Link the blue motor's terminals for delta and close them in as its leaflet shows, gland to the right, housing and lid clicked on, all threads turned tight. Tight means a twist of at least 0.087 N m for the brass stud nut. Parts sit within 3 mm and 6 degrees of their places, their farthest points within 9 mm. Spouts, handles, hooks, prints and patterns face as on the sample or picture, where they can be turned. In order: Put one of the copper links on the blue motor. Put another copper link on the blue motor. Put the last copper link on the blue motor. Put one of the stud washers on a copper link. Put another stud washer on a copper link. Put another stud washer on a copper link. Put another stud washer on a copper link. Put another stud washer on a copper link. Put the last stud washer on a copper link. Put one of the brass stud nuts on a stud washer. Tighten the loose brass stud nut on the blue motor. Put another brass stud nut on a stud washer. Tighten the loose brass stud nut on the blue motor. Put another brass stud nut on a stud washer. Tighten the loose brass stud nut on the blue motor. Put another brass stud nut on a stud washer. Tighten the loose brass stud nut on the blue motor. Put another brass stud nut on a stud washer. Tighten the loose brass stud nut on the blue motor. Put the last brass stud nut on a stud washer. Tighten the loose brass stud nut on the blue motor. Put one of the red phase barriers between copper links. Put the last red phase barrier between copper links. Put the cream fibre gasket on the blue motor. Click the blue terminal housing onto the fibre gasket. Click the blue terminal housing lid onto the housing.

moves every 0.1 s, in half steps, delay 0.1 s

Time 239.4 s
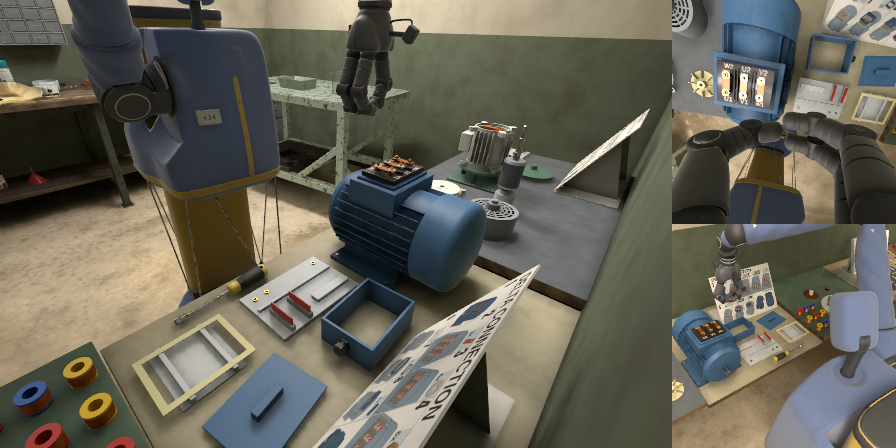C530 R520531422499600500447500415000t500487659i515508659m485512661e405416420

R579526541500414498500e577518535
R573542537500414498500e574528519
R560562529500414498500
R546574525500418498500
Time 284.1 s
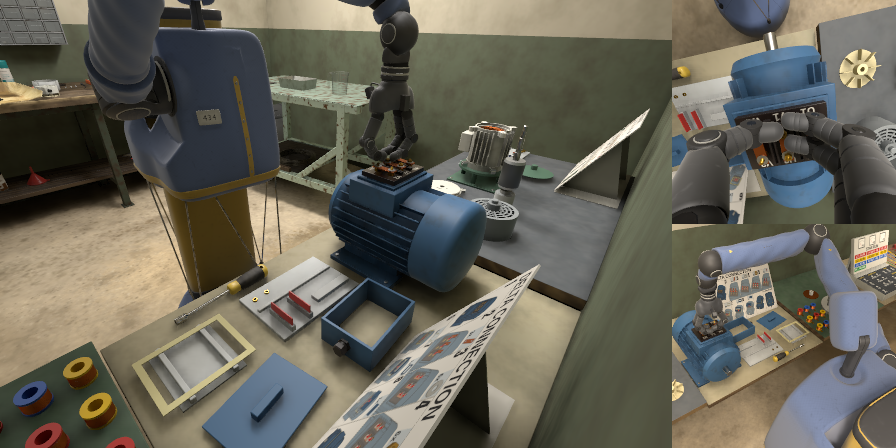C530 R533562441500600500589500546000t500488659i515506658m485511659e437461390

R506500502500576500500e500486512
R504498500500554500500t500503498m500497499e494468520
R502498500500532500500t500501500m500499500e494470518
R500496500500506500500t500498500i500502501m500501500e492470520
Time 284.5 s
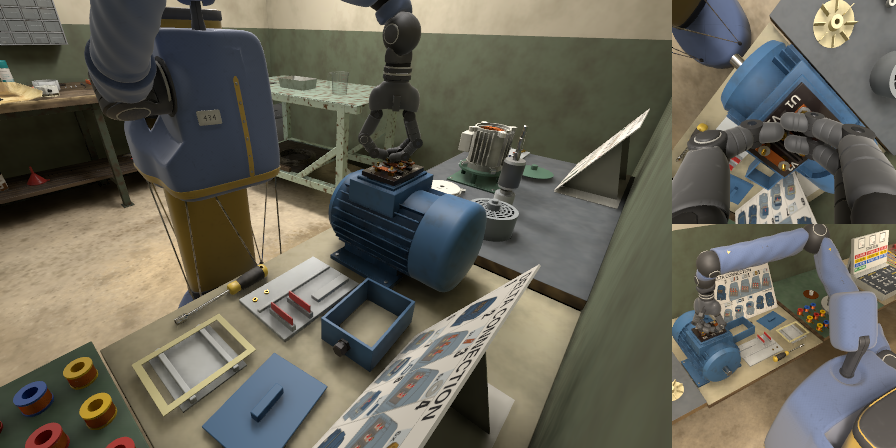C530 R534562441500600500600500491000t500488658i515505657m485511659e437459393

R498494500500474500500t500497500i500504501m500503500e490466522
R496492502500446500500t500496500i500505501m500504500
R494492502500422500500i500504500m500503500e488472516
R494496502500406500500i500504500m500501500e488470518
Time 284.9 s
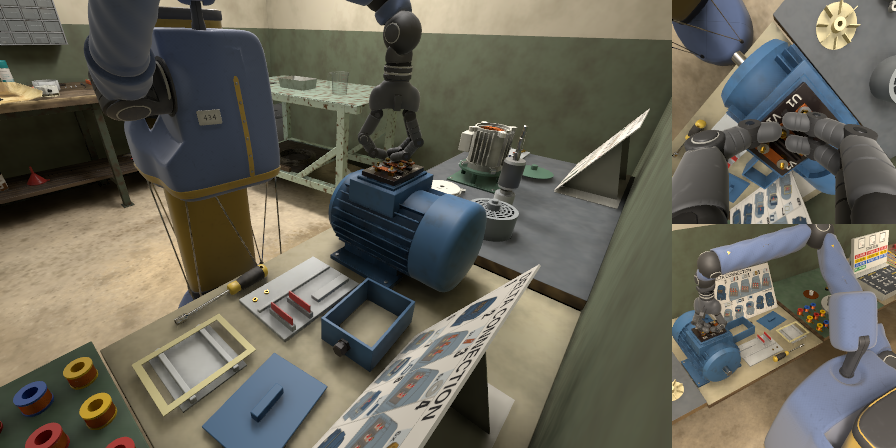C530 R534561441500600500599500513004t500485659i515509658m485514659e435450398

R494496502500400498500t500499500i500504501
R494498500500400500500i500504502
R494498498500406500500m500500501
R496498498502412500500i500502501
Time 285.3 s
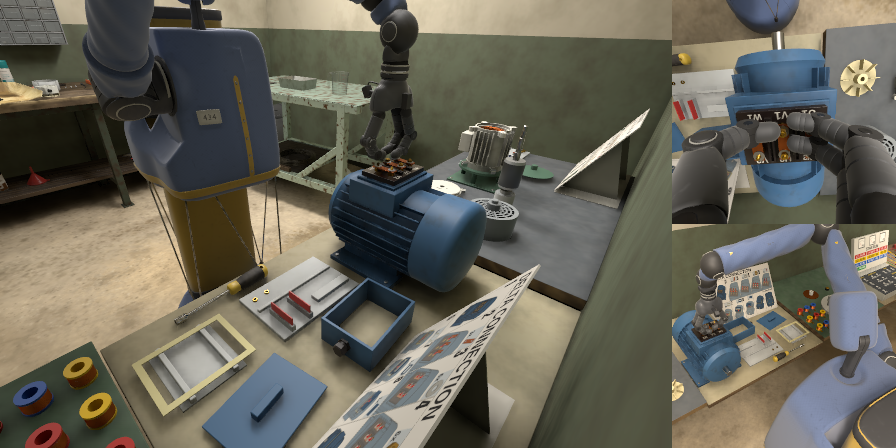C530 R532561440500600500566500576008t500484659i515513659m485515659e432444402

R498496496502412500500
R498498496500408500500
R498498498500404500500e494474528
R500496496500402498500
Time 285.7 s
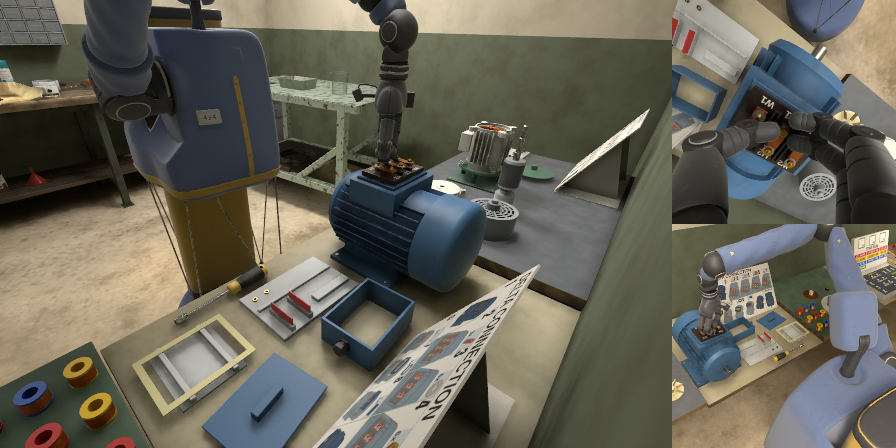C530 R532561439500600500512500599009t500484659i515515660m485515660e431441404

R502496496500402498500e494472532
R502498496500400500500
R504498496500398500500
R506498498500396500500e501474540
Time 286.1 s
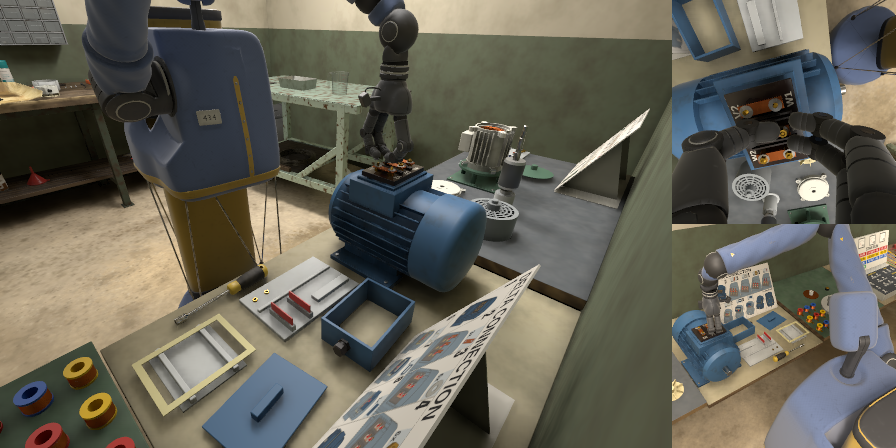C530 R532561438500600500435500576009t500484659i515515660m485515660e429433414

R506498498500396498500
R508496502500396498500e503474546
R506496502500396500500e505474548
R506498502500394500500
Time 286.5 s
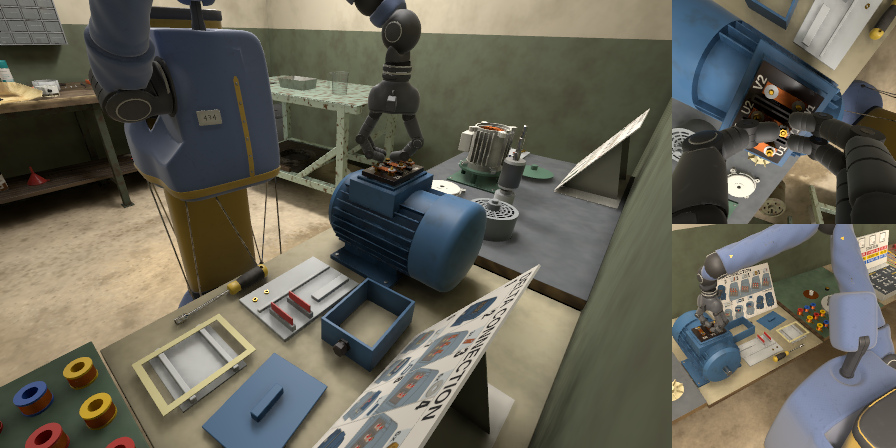C530 R533561437500600500402500518009t500484659i515515660m485515660e429428421

R508498504500392498500e507478550
R508498504502392498500e507480554
R506496508500392500500e509482554
R504496508500390500500e511484554
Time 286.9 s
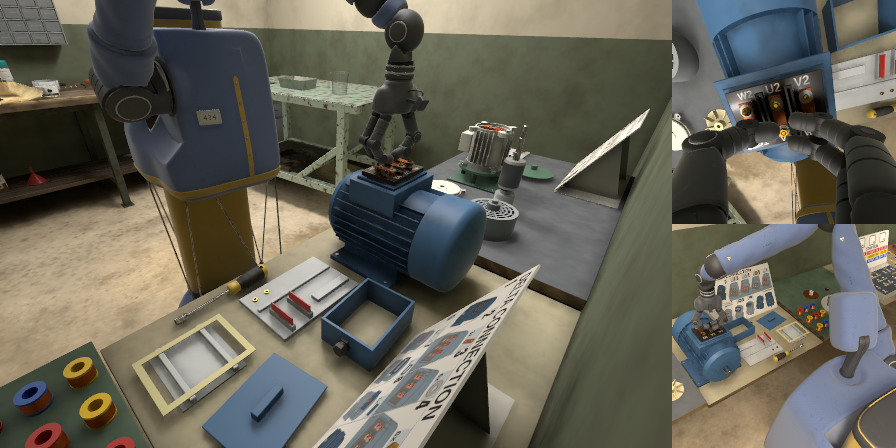C530 R535561437500600500418500442009t500484659i515515660m485515660e430422433

R504498508500390500500e511484554
R502500510502392500500e511486556
R502498510502392498500
R500500508500404498500e506496532
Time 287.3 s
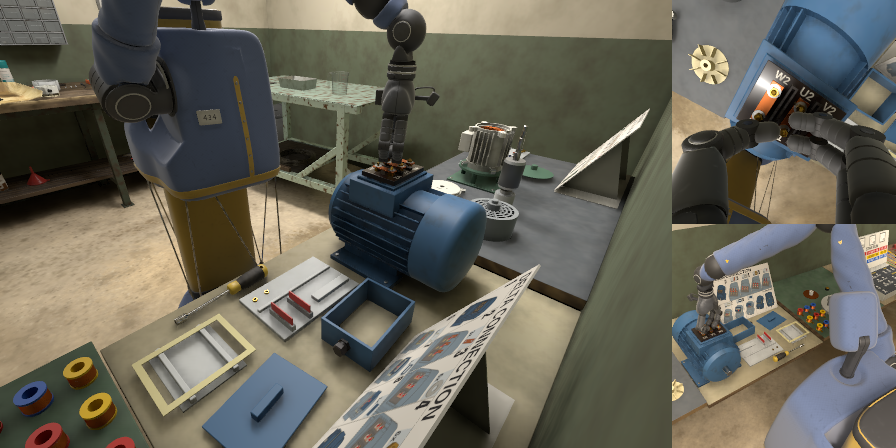C530 R536561439500600500496500400009t500484659i515515660m485515660e433418449

R498502506500426500500t500501500i500499500m500499500e504504496
R498502504500458500500t500505500i500495500m500495500e504510472
R500500502500488500500e502510468
R500498502500502500500t500505500i500495500m500495500
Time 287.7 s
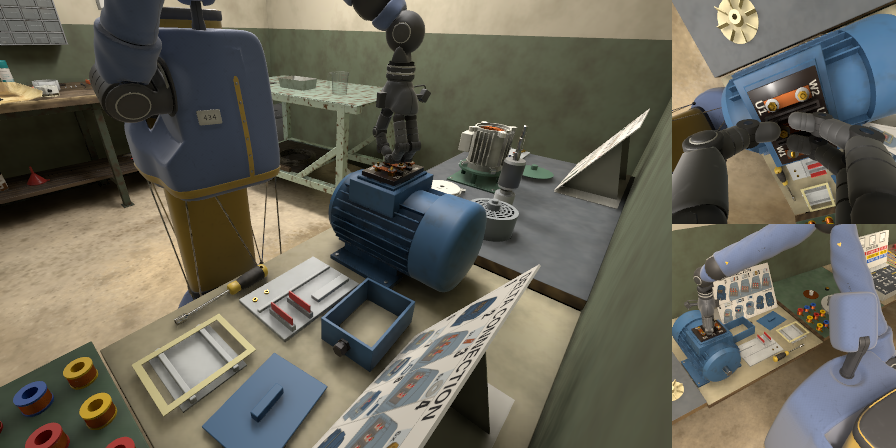C530 R536562440500600500540500409004t500486659i515513660m485513660e432418447

R500498502t500499499i500495500m500499499
Rt500502498i500500499m500498498
Rt500504496i500499498m500496497
Rt500506497i500499498m500495497
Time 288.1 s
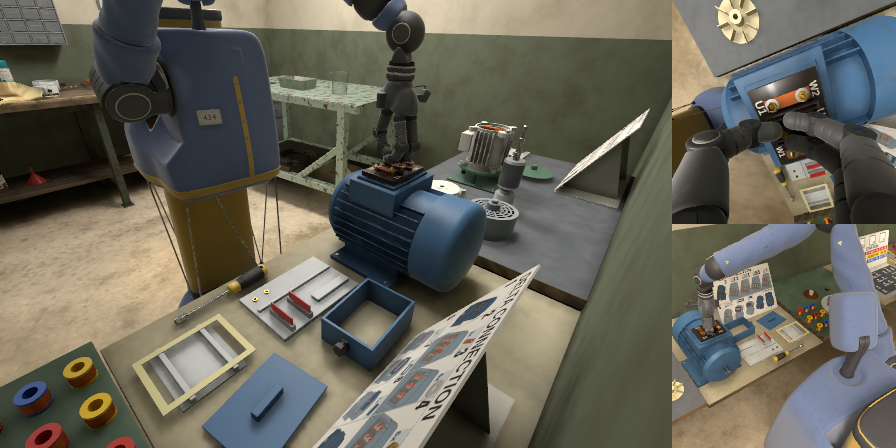C530 R536562440500600500539500408001t500486659i515508660m485512661e432419446

R500498502500514500500e502510472
R500498502500536500500e499524434
R500498498500562500500i500499500m500493497e499536408
R500498496500586500500i500499500
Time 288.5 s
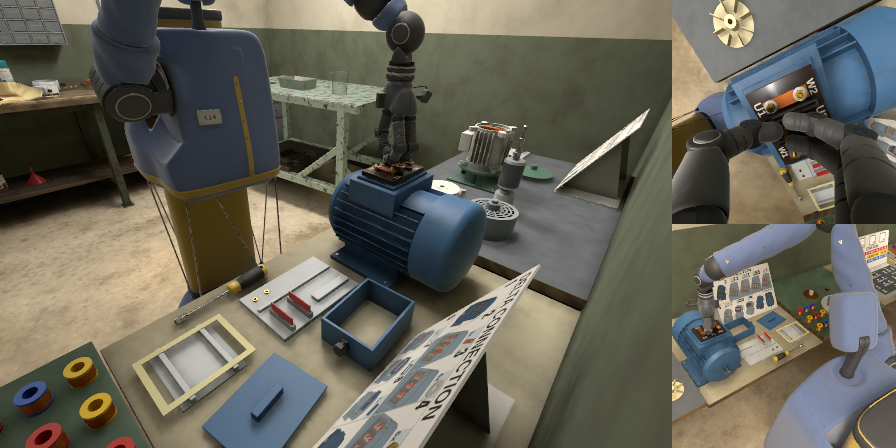C530 R536562439500600500522500402000t500488659i515508658m485513661e431422434

R498498496498602500500
R496500496498606502500
R496500498500608502500
R494500498500606500500
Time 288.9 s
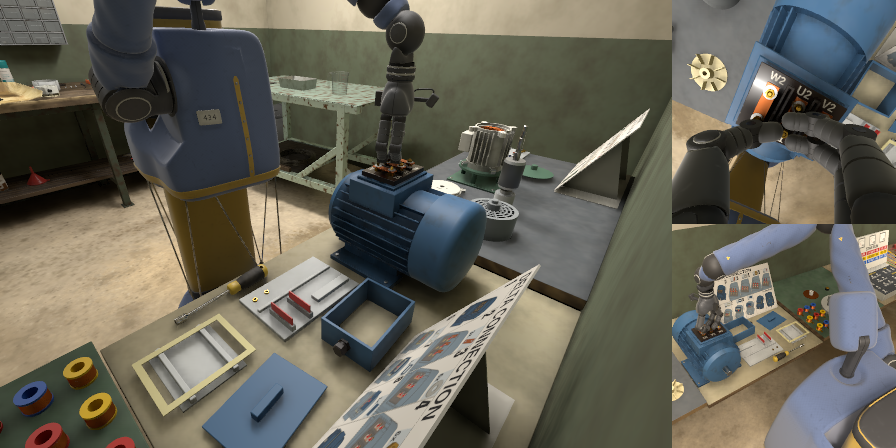C530 R535562438500600500458500409000t500487659i515507658m485512661e431427424

R492500498498606500500
R492500500498604502500e505532458
R492500502500604502500e505532460
R492500504500602500500e503534460
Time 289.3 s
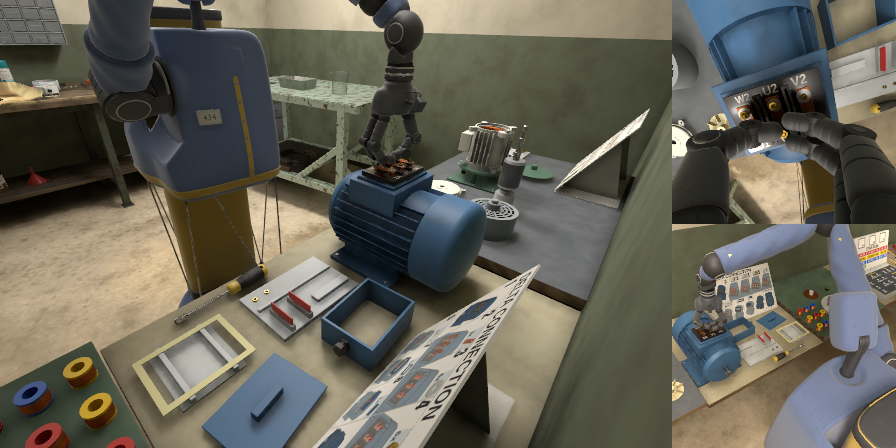C530 R534562437500600500406500465000t500487659i515507658m485512661e431434413

R492500506498602500500e505534460
R492500506498604502500e507536464
R492500508500600502500e509536466
R494500508500594500500e508534470
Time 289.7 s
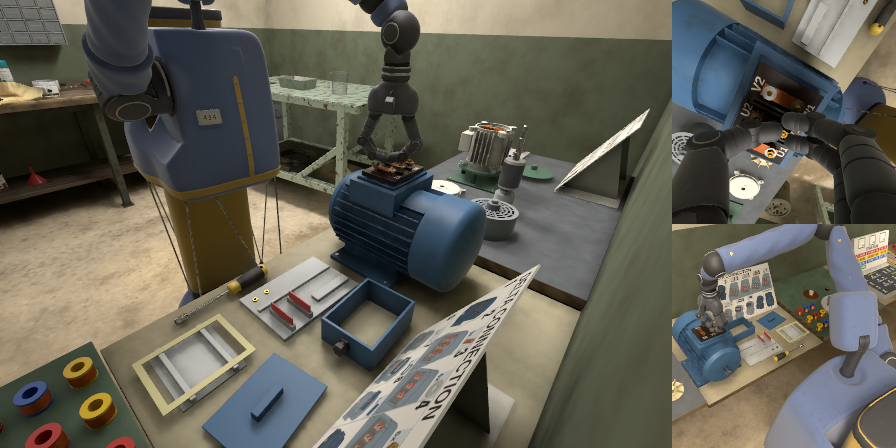C530 R533562437500600500409500541000t500487659i515507658m485512661e431440405

R496500510500588500500e508524480
R496500510500590502500e508518488
R496500512500594502500e510522486
R498500512500596502500e512530480
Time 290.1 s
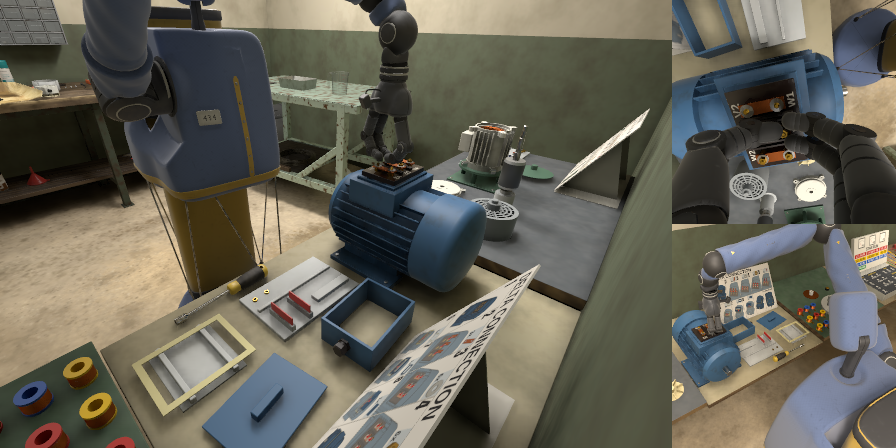C530 R532562438500600500456500590000t500487659i515507658m485512661e431445400

R500502512500598500500e514534476
R500502512498598500500t500506497i500499500e516534478
R502502512498598500500e516534480
R504500510500598502500e516536482
